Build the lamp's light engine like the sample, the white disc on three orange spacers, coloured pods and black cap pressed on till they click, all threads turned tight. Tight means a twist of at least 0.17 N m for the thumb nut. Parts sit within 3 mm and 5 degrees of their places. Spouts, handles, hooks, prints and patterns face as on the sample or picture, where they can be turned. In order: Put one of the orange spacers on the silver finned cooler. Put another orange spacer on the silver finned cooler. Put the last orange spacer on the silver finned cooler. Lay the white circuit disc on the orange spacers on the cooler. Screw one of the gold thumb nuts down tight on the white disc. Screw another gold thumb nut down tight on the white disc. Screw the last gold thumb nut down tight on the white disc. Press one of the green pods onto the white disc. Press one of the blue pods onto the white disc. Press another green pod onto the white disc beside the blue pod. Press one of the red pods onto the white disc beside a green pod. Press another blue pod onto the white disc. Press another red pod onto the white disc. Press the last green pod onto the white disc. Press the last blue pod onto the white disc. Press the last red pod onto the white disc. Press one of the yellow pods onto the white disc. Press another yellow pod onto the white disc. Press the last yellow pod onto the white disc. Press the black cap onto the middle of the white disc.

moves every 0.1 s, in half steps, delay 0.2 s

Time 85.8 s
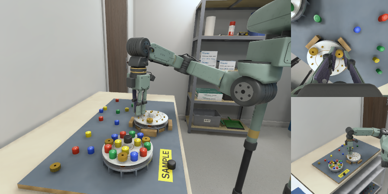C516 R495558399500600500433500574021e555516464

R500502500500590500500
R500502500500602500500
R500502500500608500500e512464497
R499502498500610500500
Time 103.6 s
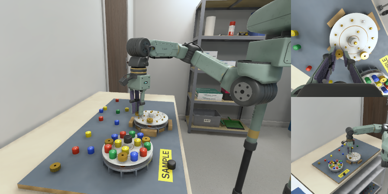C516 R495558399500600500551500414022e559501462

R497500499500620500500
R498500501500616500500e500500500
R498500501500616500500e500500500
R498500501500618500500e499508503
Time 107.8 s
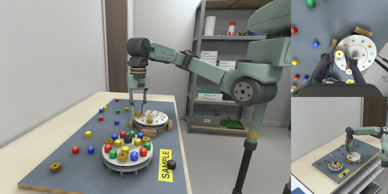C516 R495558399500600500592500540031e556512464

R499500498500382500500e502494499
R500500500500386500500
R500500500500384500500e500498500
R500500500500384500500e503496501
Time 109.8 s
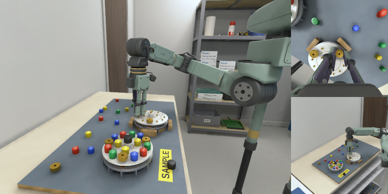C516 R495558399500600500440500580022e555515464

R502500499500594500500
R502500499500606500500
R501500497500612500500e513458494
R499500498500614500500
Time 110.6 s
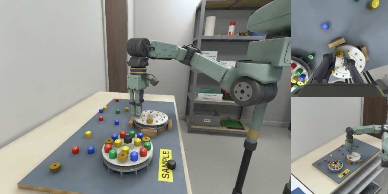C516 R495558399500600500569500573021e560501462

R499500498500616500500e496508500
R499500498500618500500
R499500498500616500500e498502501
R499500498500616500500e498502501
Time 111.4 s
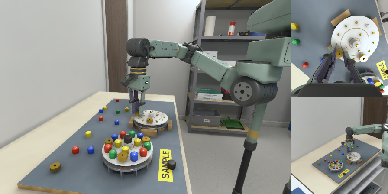C516 R495558399500600500563500422021e559500462

R497500499500614500500e499506503
R497500499501616502500e501500502
R498500501501616502500e503498501
R500498500500618500500e502498499
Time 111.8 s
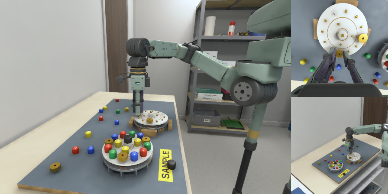C516 R495558399501600500482500402021e559501462

R498498501500616500500e500502500
R498500501500616500500e498502501
R500500500500620500500e504490498
R499500498500614500500e500500500
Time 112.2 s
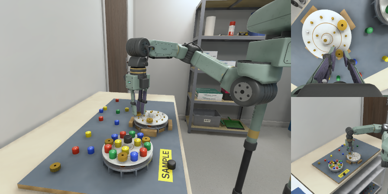C516 R494558399500600500414500450022e559501462

R499500498500604500500
R499500498500586500500e505486498
R499500498500554500500
hold
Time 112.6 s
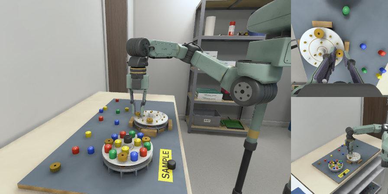C516 R495558399500600500403500524022e560499461

hold
hold
R500500500500500500511
hold
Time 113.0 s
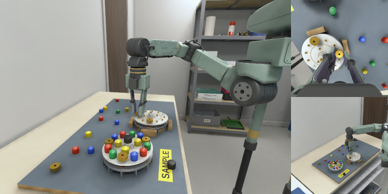C516 R495558399500600500408500539021e560498461

hold
hold
hold
hold
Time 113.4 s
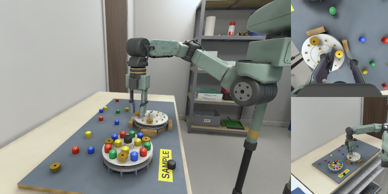C516 R495558399500600500408500539033e560498461

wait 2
R498486496500498500500
R494472492500492500500
R482468473500468500500
R466472452500440500500
R451484434500418500500
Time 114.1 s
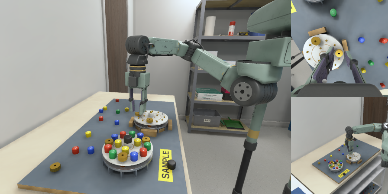C516 R494554398500600500406500534033e557497459

R442494423500404500500
R438500418500398500500
R438504418499396503500e419536435
R439508417499396503500
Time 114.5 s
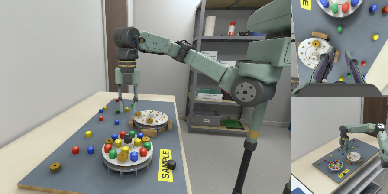C516 R482551383501600500404501471033e540501447

R439512417501394502500
R437514416501394502500
R438514418498396501500
R438516418498398501500
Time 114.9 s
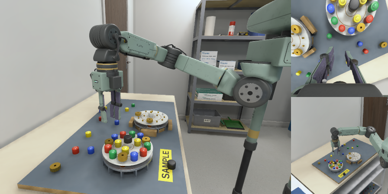C516 R469553365501600500453501412033e524508430

R437520416499394503500
R438520418499396503500
R438522420499398503500
R448522431499414503500
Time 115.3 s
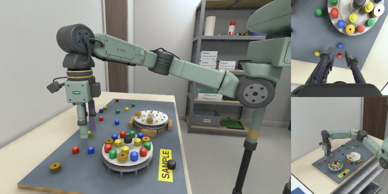C516 R456556347501600500528500404033e515513409

R459520446499430503500
R474520470500456504500
R485520485499476503500
R493516494
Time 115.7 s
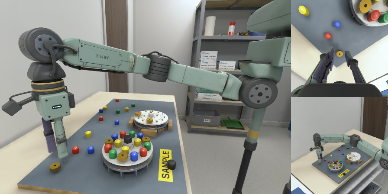C516 R446561333501600500577499436033e512515392

R497510499
R500506500
hold
R500500500
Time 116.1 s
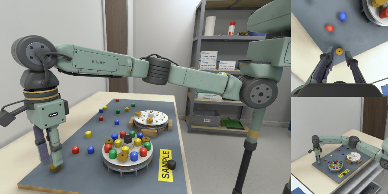C516 R445564332500600500580500441033e511517392

hold
R500500500
R500510500
R500520500
R500522500
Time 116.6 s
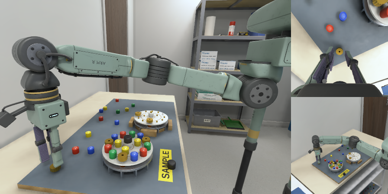C516 R445564332500600500580500440033e511517392

R500516500
R500508500
hold
hold
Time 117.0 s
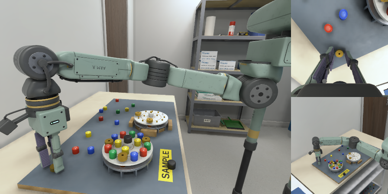C516 R445568332500600500580500440033e511519393

R500500500501500502467
hold
hold
hold
hold
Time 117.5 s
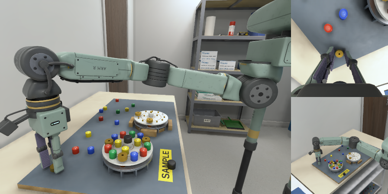C516 R445568332499600500580500440023e511519393

hold
hold
hold
R504484505500494500500
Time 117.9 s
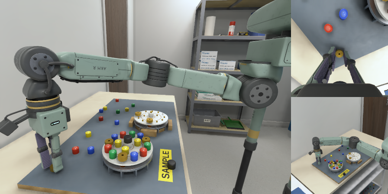C516 R445568332499600500580500440022e511519393

R514466511500484500500
R533450531500462500500
R555448550499440498500
R569452566501426497500
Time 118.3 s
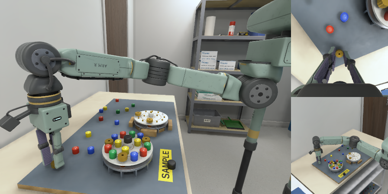C516 R446565333499600500583501445022e512517395

R578460573501416497500e532474602
R582470575501412497500e542474604
R584476577501410497500
R581480574501412497500e552482593
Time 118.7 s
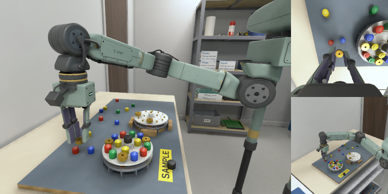C516 R462554348499600500600501502022e519510420

R582484575501410497500e557480589
R584486577501410497500e560492587
R584488577501408497500e568490584
R582492577501410497500e572494578
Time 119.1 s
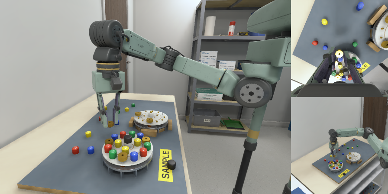C516 R479550364498600500578501563022e531508440

R582492577501410497500e581490574
R582496577501408497500e584500570
R583498575501408497500e590500565
R584502577501408497500e597504562
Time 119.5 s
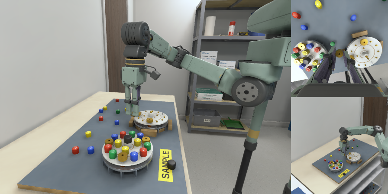C516 R497548381499600500523501597021e548506457

R582504575501412497500e599510557
R570508563501424497500e579528546
R558514553501436497500e562542536
R536518532501460497500
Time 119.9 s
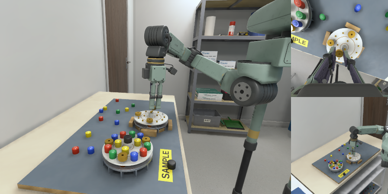C516 R514549397499600500459500591021e568509469

R515520515499480498500
R504518505
R501512502
hold
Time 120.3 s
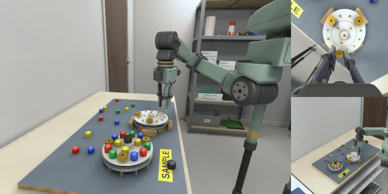C516 R521553403500600499436501577021e573516472

R500502500
hold
hold
R500500500500484500500
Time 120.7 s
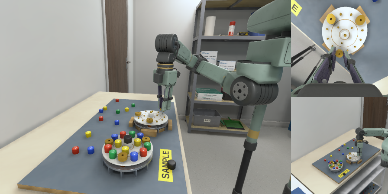C516 R521554403500600500437501577021e573516473

R499502498501472502500
R499506498501480502500
R500510500502492499500
R501512502
